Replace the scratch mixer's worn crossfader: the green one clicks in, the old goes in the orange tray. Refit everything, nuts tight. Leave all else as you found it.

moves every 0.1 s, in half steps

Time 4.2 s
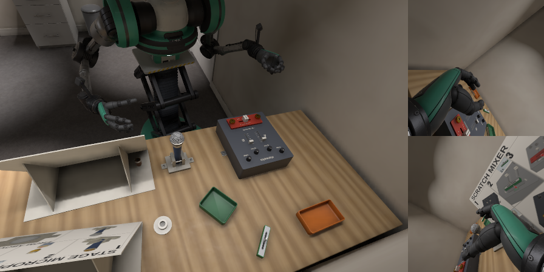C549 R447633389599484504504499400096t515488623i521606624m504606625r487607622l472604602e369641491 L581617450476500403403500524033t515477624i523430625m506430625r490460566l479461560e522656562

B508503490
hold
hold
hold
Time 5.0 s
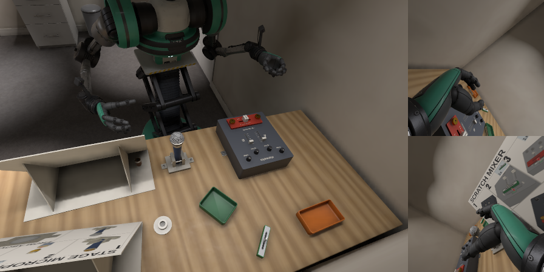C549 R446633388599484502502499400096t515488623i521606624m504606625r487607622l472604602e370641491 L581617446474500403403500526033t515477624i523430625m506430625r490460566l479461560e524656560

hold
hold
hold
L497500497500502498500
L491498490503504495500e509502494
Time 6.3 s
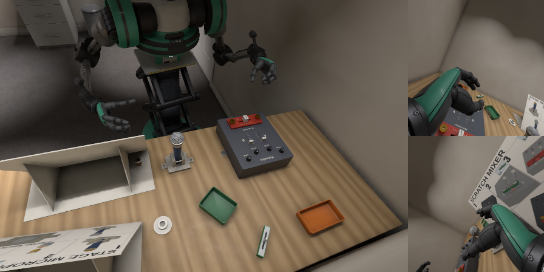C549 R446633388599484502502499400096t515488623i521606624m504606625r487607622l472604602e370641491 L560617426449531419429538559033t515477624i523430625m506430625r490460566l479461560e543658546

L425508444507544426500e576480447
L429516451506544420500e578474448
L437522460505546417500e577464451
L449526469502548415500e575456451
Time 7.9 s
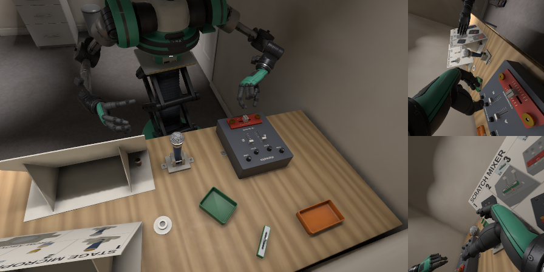C549 R446633388599484502502499400096t515488623i521606624m504606625r487607622l472604602e370641491 L557638415517583448594503535033t515477624i523430625m506430625r490460566l479461560e586621524

L511500502500506492500
L504500501
hold
hold
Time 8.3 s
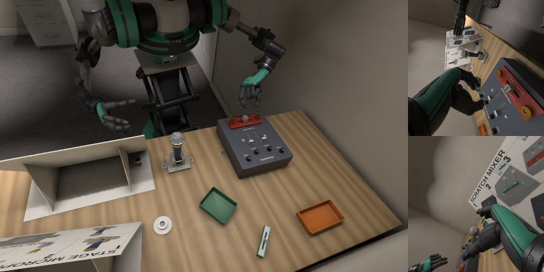C549 R446633388599484502502499400096t515488623i521606624m504606625r487607622l472604602e370641491 L559638415518583447595500532033t515477624i523430625m506430625r490460566l479461560e586620524

L500502502
L499518506
L499536513498500500500
L501556520496500499500
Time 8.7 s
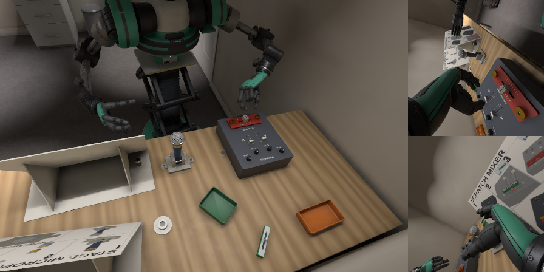C549 R446633388599484502502499400096t515488623i521606624m504606625r487607622l472604602e370641491 L559644417518582446595500533033t515477624i523430625m506430625r490460566l479461560e586620527

L500568527
L501566522498500499500
L500556516498500499500
L500542508
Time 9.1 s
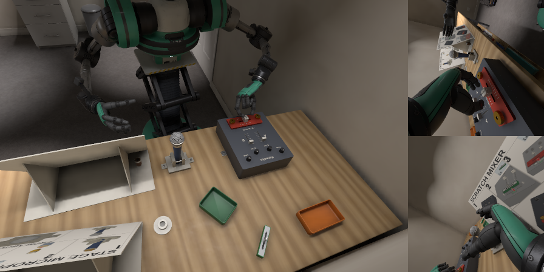C549 R446633388599484502502499400096t515488623i521606624m504606625r487607622l472604602e370641491 L559657421519581445595500532033t515477624i523430625m506430625r490460566l479461560e585622535

L499530502t500498500i500502500m500502500
L500522500t500496500i500504500m500504500
L500516500t500496500i500504500m500504500
L500510500t500496500i500504500m500504500
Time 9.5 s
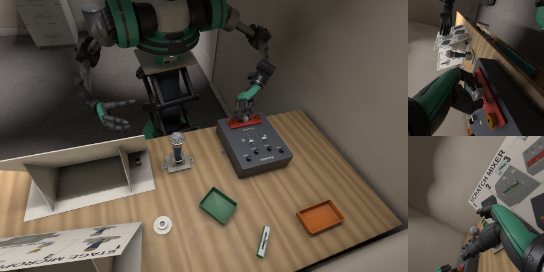C549 R446633388599484502502499400096t515488623i521606624m504606625r487607622l472604602e370641491 L559661421519581445595500533025t515474624i523433625m506433625r490460566l479461560e584623535

Lt500497500i500504500m500504500
Lt500497500i500504500m500504500
Lt500497500i500504500m500504500
Lt500497500i500505500m500504500
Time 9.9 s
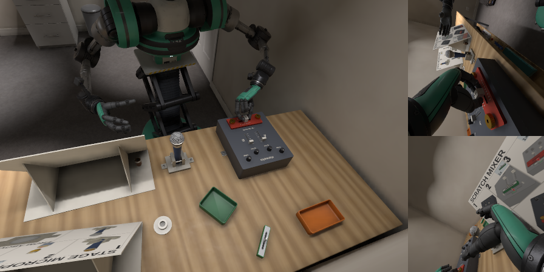C549 R446633388599484502502499400096t515488623i521606624m504606625r487607622l472604602e370641491 L559661421519581445595500532018t515470624i524438625m506438625r490460566l479461560e584623535

Lt500497500i500501500m501500500
Lt500496500i500499500m500499500
Lt500497499i500503499m500502499
Lt501489497i499508498m499508498r500500498l500500498
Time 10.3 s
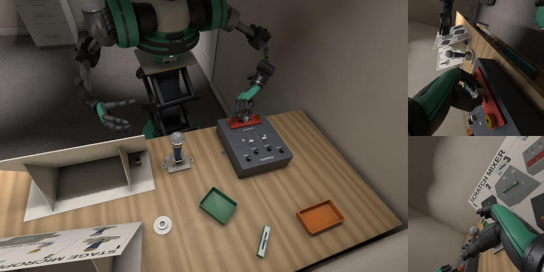C549 R446633388599484502502499400096t515488623i521606624m504606625r487607622l472604602e370641491 L559661421519581445595500532015t515468624i524438626m506438625r490460566l479461560e584623535

Lt502482493i498513496m499512495r500500497
L500496500t502480493i498513496m499512495l501500497
L500488500t502479493i498513496r500500497
L500482500t502480493r500500497l501499497
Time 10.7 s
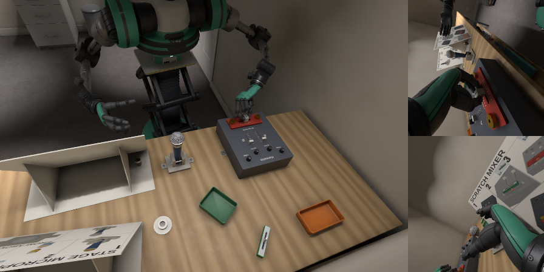C549 R446633388599484502502499400096t515488623i521606624m504606625r487607622l472604602e370641491 L559660421519581445595500532013t515467624i524440626m506440625r490460562l479461556e584623535

L500480502r500500497
L500478498r500500497l500500498
L496476493r500500497l500500498
L485482479
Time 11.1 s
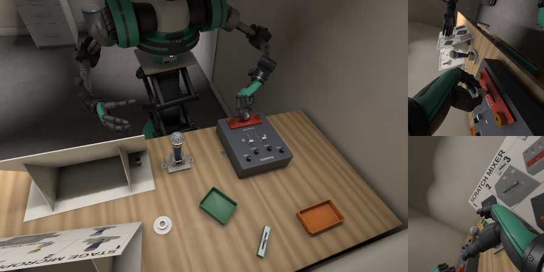C549 R446633388599484502502499400096t515488623i521606624m504606625r487607622l472604602e370641491 L558655420519581445595500533011t515467624i524440626m505441624r491460559l479460553e584622534

L470492460
L457498440m500508497r499499498l500499498
L447498424
L445498425
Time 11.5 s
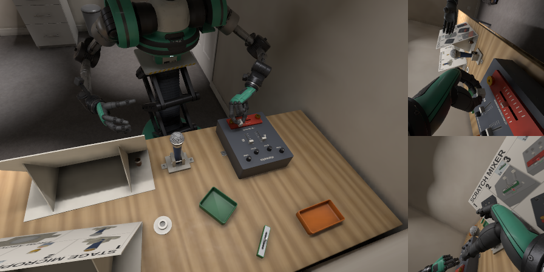C549 R446633388599484502502499400096t515488623i521606624m504606625r487607622l472604602e370641491 L548655406519581445595500532011t514467624i524440626m506441625r490459557l479459551e582629520

L451500434i497513495r500498499l500499499
L464508451
L479520472
L491530488
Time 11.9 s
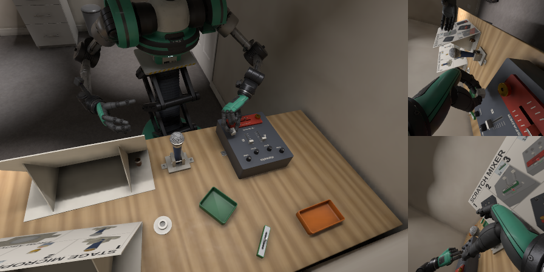C549 R446633388599484502502499400096t515488623i521606624m504606625r487607622l472604602e370641491 L542658397519581445595499532011t514467624i523440626m506441625r490458556l478458551e577632508

L497532497t503484495i498511496m500507497r500499500
L498528500t502492497i499506498m500504498
L500522500t500499500i500501500m500501500r500501500
L500514500t500501500i500499500m500499500r500501500
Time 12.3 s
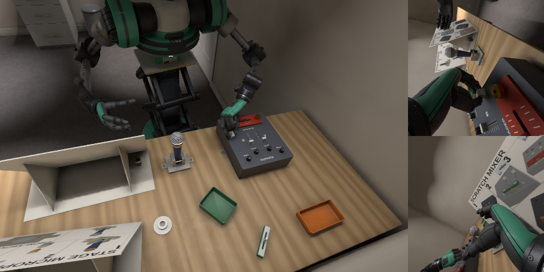C549 R446632388599484502502499400096t515488623i521606624m504606625r487607622l472604602e370641491 L541662397519580444595500532013t514469624i523440626m505442624r490458556l478458551e576634509

L502514500t500501500i500498500m500497501
Lt500501500i500497500m500496501
Lt500502500i500497500m500495501
Lt501508500i500491500m501489501r500500503l500501503
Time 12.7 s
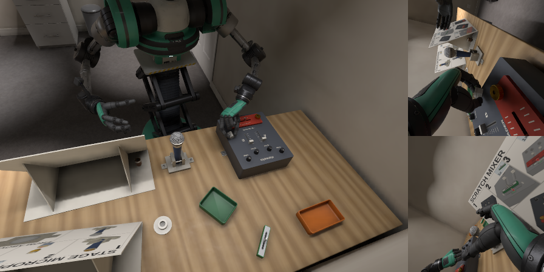C549 R446633388599484502502499400096t515488623i521606624m504606625r487607622l472604602e370641491 L541663397519581444595500532020t513471624i523436626m505436625r490458556l478458551e576634509

Lt501507500m501490500r500501503
Lt502506500m501491500r500501507l501502506
Lt501501500m500498500l500501503
Lm500502500
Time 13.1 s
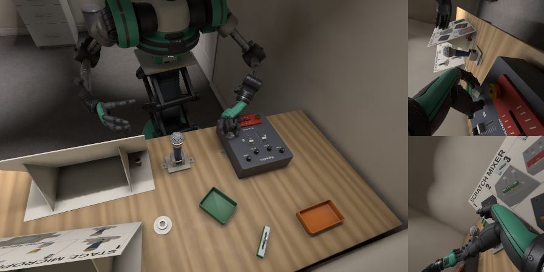C549 R446633388599484502502499400096t515488623i521606624m504606625r487607622l472604602e370641491 L542664397519581445595500532034t515477624i523429626m506427625r490459563l478460556e576635509

L499496502i500501499r500500502l500500502
Lr500500502
hold
L500500500r500500502l500500502
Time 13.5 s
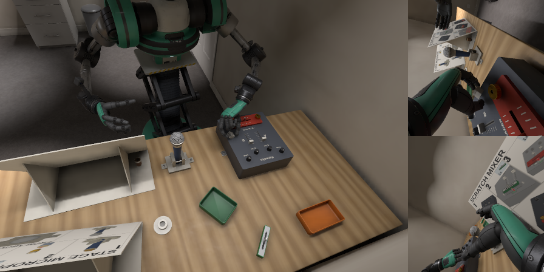C549 R446633388599484502502499400096t515488623i521606624m504606625r487607622l472604602e370641491 L542664397519581445595500532032t515477624i523430625m506430625r490459565l478460558e576634509

hold
L500498500
L500484500l501501501
L500468502502502500500t500501501i500499501m500499501
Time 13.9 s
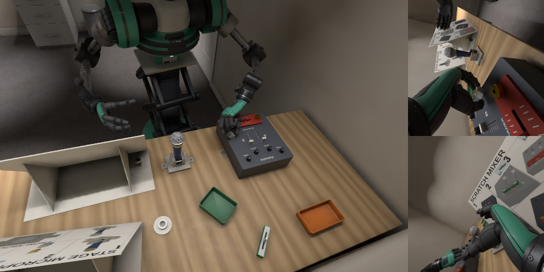C549 R446633388599484502502499400096t515488623i521606624m504606625r487607622l472604602e370641491 L542662397519581445595500532032t515477624i523430625m506430625r490459566l479461560e576634509

L499464506507508496500
L500468510515518492500t500501500i500499500m500499500
L503480520530538487500
L505492530543556483500
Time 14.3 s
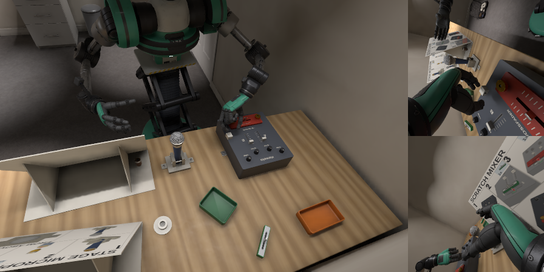C549 R446633388599484502502499400096t515488623i521606624m504606625r487607622l472604602e370641491 L542656401515588454599489512034t515478624i523429625m506429625r490459566l479461560e577629503

L507496537554574483500
L508498543556584486500
L506498544554586493500e467444407
L505500540549582498500e468436419
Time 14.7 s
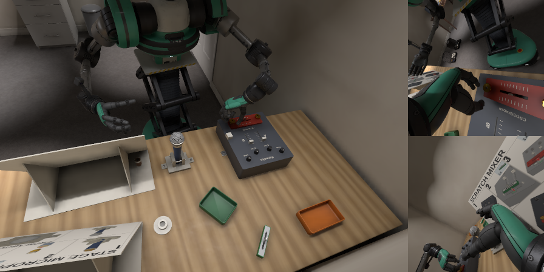C549 R446633388599484502502499400096t515488623i521606624m504606625r487607622l472604602e370641491 L543657411504599485585489449034t515478624i523429625m506428625r490459566l479461560e573619485

L505498530538564503500e475440438
L505500519526542504500e482454459
L503500512513522501500e489476480
Le496492493
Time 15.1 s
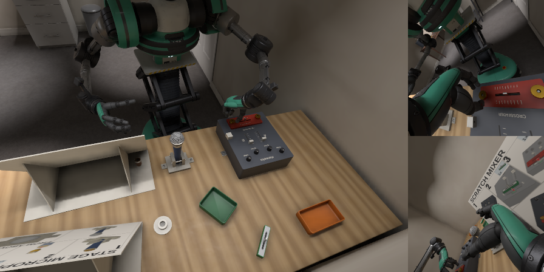C549 R446633388599484502502499400096t515488623i521606624m504606625r487607622l472604602e370641491 L544656415500600500568500427034t515478624i523429625m506428625r490459566l479461560e569609476

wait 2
R500498500
hold
L500500500
L500502500
hold
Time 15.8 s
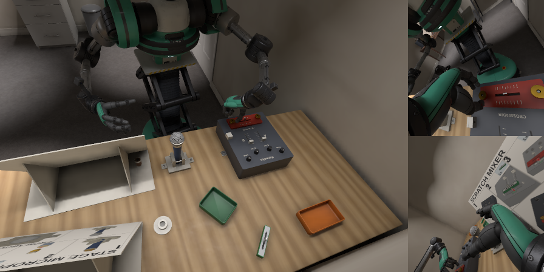C549 R446632388599484502502499400096t515488623i521606624m504606625r487607622l472604602e370641491 L544657415500600500569500427034t515478624i523429625m506428625r490459566l479461560e569609476

hold
hold
L504506499
L508514500e502494500
L506516501e502492500
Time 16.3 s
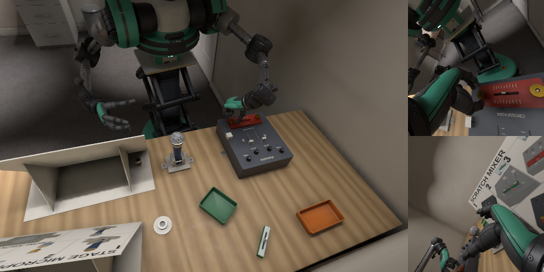C549 R446632388599484502502499400096t515488623i521606624m504606625r487607622l472604602e370641491 L545658415500600500568500427034t515478624i523429625m506428625r490459566l479461560e569609475

L502514500t500497500i500502500m500502500e502494500
L500514500t500495500i500504500m500504500e500496498
L500512500m500504500e500496498
L500506500t500496500i500504500m500504500e500496500
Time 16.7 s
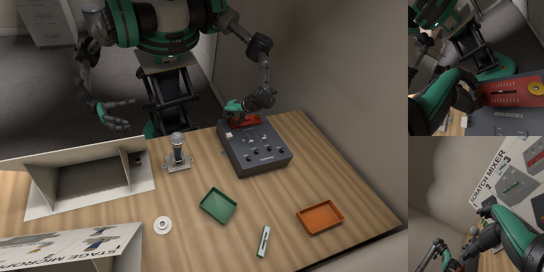C549 R446632388599484502502499400096t515488623i521606624m504606625r487607622l472604602e370641491 L545661415500600500569500427027t515474624i523432625m506432625r490459566l479461560e569608475

Lt500496500i500504500m500504500
L500500500i500504500m500504500
Lt500496500i500504500m500504500
Lt500501500i500499500m501500500
Lt500494498i500502499m500502499r500500499l500499499
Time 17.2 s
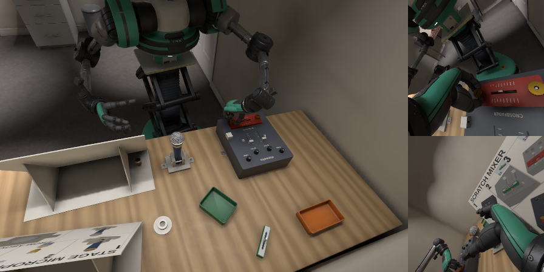C549 R446632388599484502502499400096t515488623i521606624m504606625r487607622l472604602e370641491 L545662415500600500569500427021t515471624i524435625m507435625r490459566l479461560e569608475

Lt501488496i499505498m500505497r500500497l500500497
Lt501483495i499508498m499508497l501500497
L500498500500498500500t501485496r500500497l501500497
L500498500500488500500r500500497l501499497
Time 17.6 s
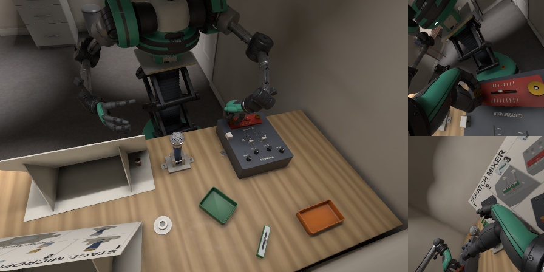C549 R446632388599484502502499400096t515488623i521606624m504606625r487607622l472604602e370641491 L545662415500600500570500428017t515469624i524437625m506436625r490459563l479461556e569608475

L500498500500476500500i499507498m500508497
L500498500500464502500r500500497l500500498
L500498500500450502500i499508498l500500498
L500498500500432500500r499500497l500500498e539508550
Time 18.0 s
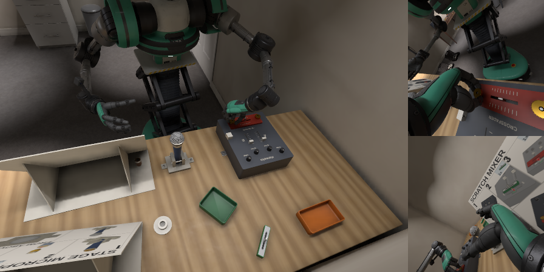C549 R446632388599484502502499400096t515488623i521606624m504606625r487607622l472604602e370641491 L545662415500600500588500453017t515469624i524437625m506436625r491460560l479460554e573609480

L500498500500416500500
L502498500499402502500r500499498l500499498
L502498500499394502500e548504595
L502498500498388500500
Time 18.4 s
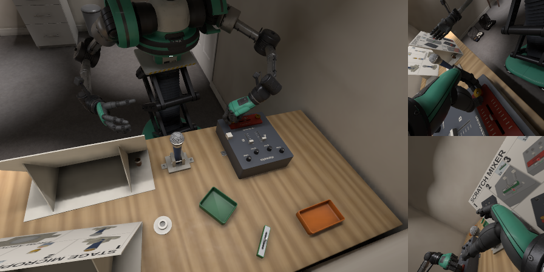C549 R446632388599484502502499400096t515488623i521606624m504606625r487607622l472604602e370641491 L545662415501600501597499524017t516468624i524436625m506436625r490459557l479459551e583611497

L501498498498388500500r499499499l500499499
L501498498499396502500
L501498498499406502500
L501498498499410502500i498508497r500499499
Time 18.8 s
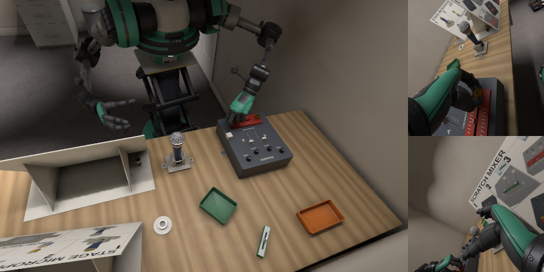C549 R446632388599484502502499400096t515488623i521606624m504606625r487607622l472604602e370641491 L545662416500600501555500584017t517469624i524437625m506437625r490458557l478458551e588609512

L501498498500410500500
L501498498500408500500
L503498497500402500500
L503498497500396500500
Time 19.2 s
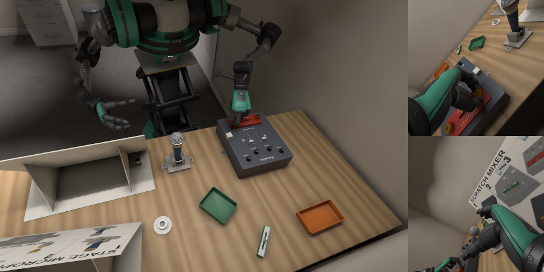C549 R446632388599484502502499400096t515488623i521606624m504606625r487607622l472604602e370641491 L545662416499600501489499599017t516470624i524437625m506438624r490457556l478458551e588610513

L503498497500390500500t500484495m500505498
L503498497500388498500e467532422
L503498497501396498500
L505498497501410498500t500487496i499505499m500504499
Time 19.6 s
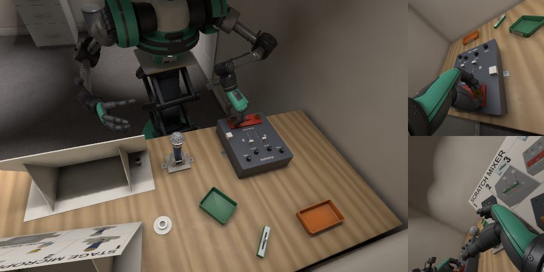C549 R446632388599484502502499400096t515488623i521606624m504606625r487607622l472604602e370641491 L545662415499600499423500564017t515470624i524438625m506438625r490457556l478458551e582617500

L506500499502430500500t501495499i500502500m500501500e465518441
L504500499502450500500t501500500i500499500m500499500
L504500501503472497500t501500500i500498500m500499500
L502500501503488497500t501500500i500497500m500498500
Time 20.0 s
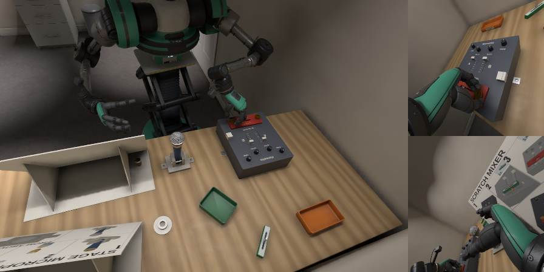C549 R446632388599484502502499400096t515488623i521606624m504606625r487607622l472604602e370641491 L545662415500600499407500537022t515474625i524437625m506437625r490457556l478458551e576620491

Lt501500500i500496500m500497500
Lt501503499i500494500m500494500r500500501l500500501
Lt501504499r500500503l500501503
Lm500496500r500501503l501503504
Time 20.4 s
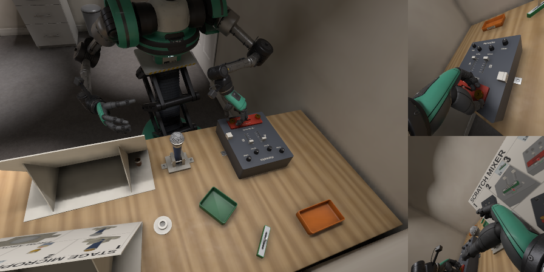C549 R446632388599484502502499400096t515488623i521606624m504606625r487607622l472604602e370641491 L545662415500600500407500537031t516477624i524431625m506431625r490458558l478459553e576620490

L500500500500502500500t500501500i500498500r500502507l501502505
L498500500500512500500t499500500l500501503
L498500500500528500500r500500504l500500502
L500498500500562500500r500500502l500500502
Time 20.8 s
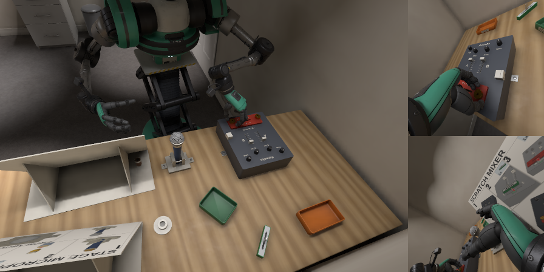C549 R446633388599484502502499400096t515488623i521606624m504606625r487607622l472604602e370641491 L545662415500600500414500551033t515478624i524429625m506430625r490459564l478461557e577620492

L500498500500596500500r500500502e547468575
L499498502500614498500l501500502
L499498502500618498500
L498498500498610500500l500500501e527466568
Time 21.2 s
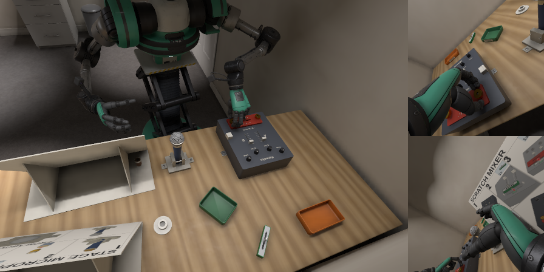C549 R446632388599484502502499400096t515488623i521606624m504606625r487607622l472604602e370641491 L545662415501600501478499598033t515478624i524429625m506430625r490459566l479461559e586613508

L500498500498602500500l500500501e521460544
L502498500498598500500
L504498499499594502500
L504496499499590502500
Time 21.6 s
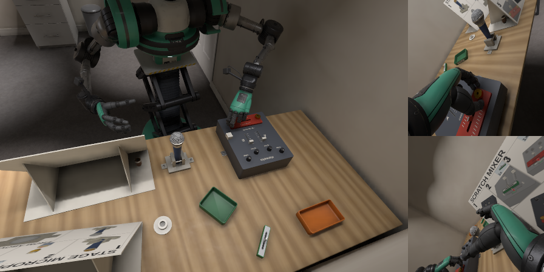C549 R446632388599484502502499400096t515488623i521606624m504606625r487607622l472604602e370641491 L545662415501600500547499588033t515478624i524429625m506430625r490459566l479461560e589607514

L502498500500592502500
L500500498500596500500
L500500498500602500500
L500500500500610500500e469508415
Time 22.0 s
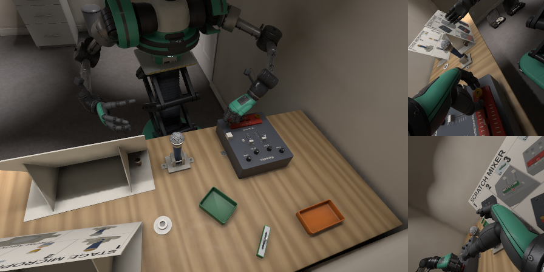C549 R446632388599484502502499400096t515488623i521606624m504606625r487607622l472604602e370641491 L545662415501600500594499535033t515478624i524429625m506430625r490459566l479461560e586610504

L498500500500616500500
L498500500502618500500e449488397
L498500500502610500500t500496500i500503500m500504500
L500498500501596498500e448480422
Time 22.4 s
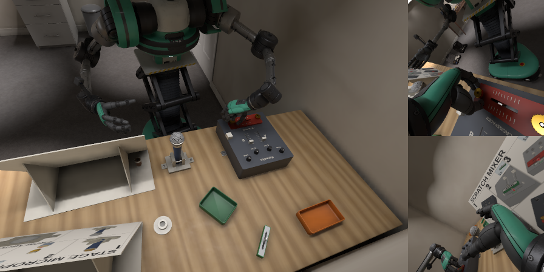C549 R446632388599484502502499400096t515488623i521606624m504606625r487607622l472604602e370641491 L545662415499600499589500455030t515476624i524431625m506432625r490459566l479461560e576608484

L500500502501576498500t500496500m500504500
L500498502501556498500t500497500i500503500m500504500
L500500502501536498500t500497500m500504500
L500500500501516498500t500497500i500503500m500504500
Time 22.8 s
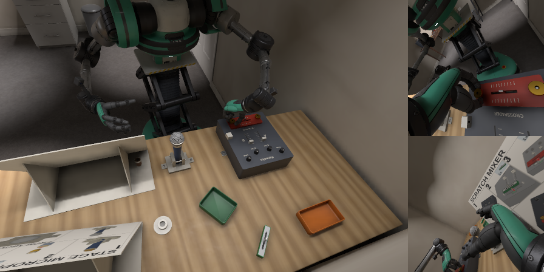C549 R446632388599484502502499400096t515488623i521606624m504606625r487607622l472604602e370641491 L545662415499600500568500426022t515472624i524434625m506436625r490459566l479461560e570606475

Lt500497500i500503500m500499500
Lt500501500i500503500m500499500
Li500503500
L500500500500476500500t500495499i500501500m500504499
L500500500500436500500t501489497i499503499m500506498r500500497l501500497e537506543
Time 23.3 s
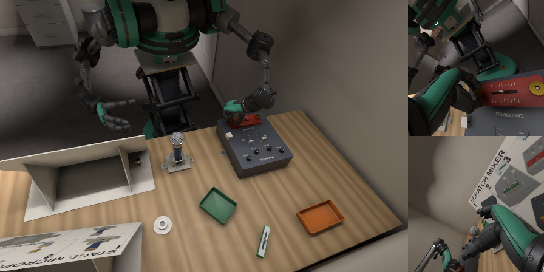C549 R446632388599484502502499400096t515488623i521606624m504606625r487607622l472604602e370641491 L545662415500600500572500431021t515472624i524436625m506436625r490459566l479461560e570607476

L502498501500406500500
L502498501500394502500t501490497i499505498m500505498r500500497
L502498501500392502500t502489497i499506498m500506498r500500497l501500497e553506592
L502498501499392502500t502488497i499507498m499507498
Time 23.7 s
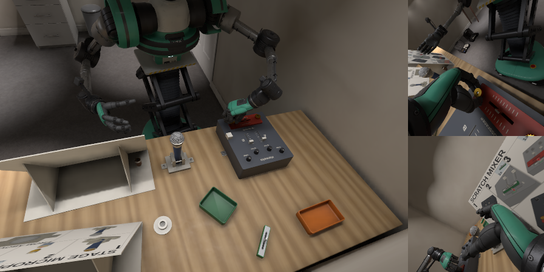C549 R446632388599484502502499400096t515488623i521606624m504606625r487607622l472604602e370641491 L545662415501600501600499496017t515469623i524436625m507437625r490460562l479461556e581608492

L500496502498392500500t502486496i499508498m499508497r500500497
L500496500499392502500r500500497l500500498
L500498500499398502500e525480570
L498498500499406502500r500499497l500499498
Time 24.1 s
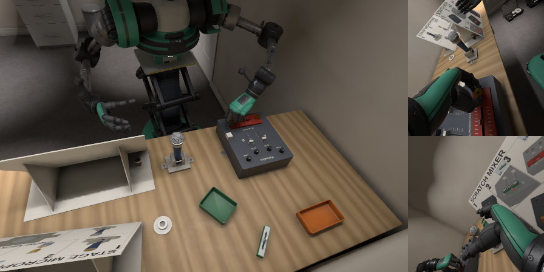C549 R446632388599484502502499400096t515488623i521606624m504606625r487607622l472604602e370641491 L545662415501600501574499568017t515469624i524436625m506438625r490460559l479461553e588606509

L498496499499412502500
L498498499499414502500
L498498499500412500500
L498498499500406500500i498506498m500506498r499499499l500499499
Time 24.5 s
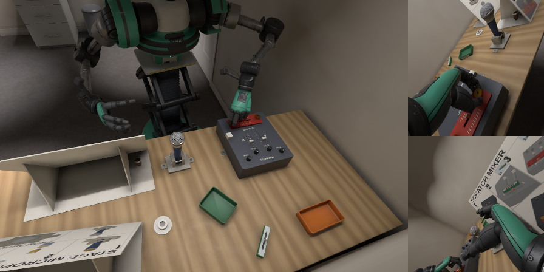C549 R446632388599484502502499400096t515488623i521606624m504606625r487607622l472604602e370641491 L545662416500600501518499598017t515469624i524437625m506438625r490459557l479460552e589605514

L498498499500400500500
L497498497500394500500
L497500497500392500500r500498499l500499500
L497498497500398500500
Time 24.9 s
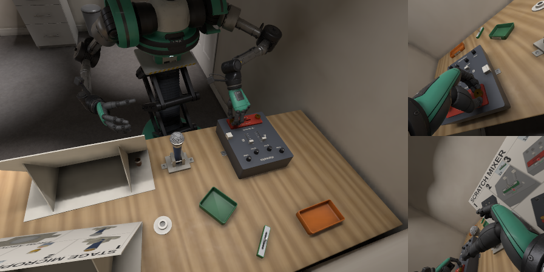C549 R446632388599484502502499400096t515488623i521606624m504606625r487607622l472604602e370641491 L545662416499600500446500584017t514470624i523437625m506438625r490458556l478459551e586611503

L498500499500408500500
L498500499502426500500t502493498i500502499m500503499r500501500
L498500499504444499500t501500500i500499500m500501500l500501500e469512450
L498500499504466499500t501501500m500499500
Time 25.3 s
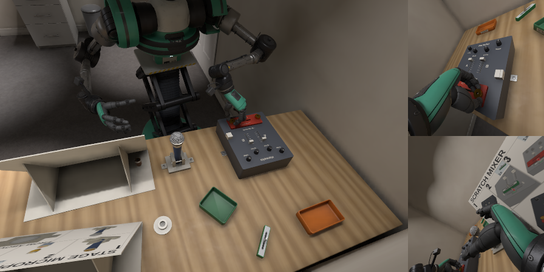C549 R446632388599484502502499400096t515488623i521606624m504606625r487607622l472604602e370641491 L545662415500600499410500543018t513470624i523437625m506437625r490458556l478458551e578616491

L498500499502486500500t501502500i500498500m500499500
L498500500502504500500t501502500i500497500m500498499
L499500502502522500500t501503500i500496500m500497499
L500500502502552500500t501504500i500496500m500493499r500502503l501501502
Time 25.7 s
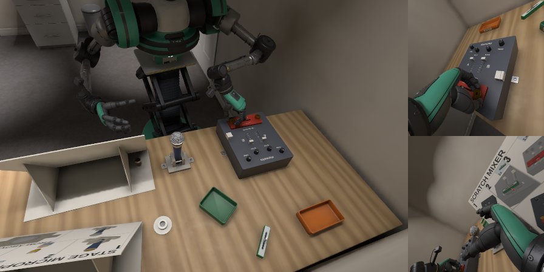C549 R446632388599484502502499400096t515488623i521606624m504606625r487607622l472604602e370641491 L544661415500600500410500544024t514473624i523434625m506434625r490458556l478459551e578616490

L502500501500588500500i500496500m500494500r500501506l501501505
L502500501500610498500i500497501m501497501r500501505e548466589
L503498503500616498500
L502498501500612500500t501501500r500500502l500500502
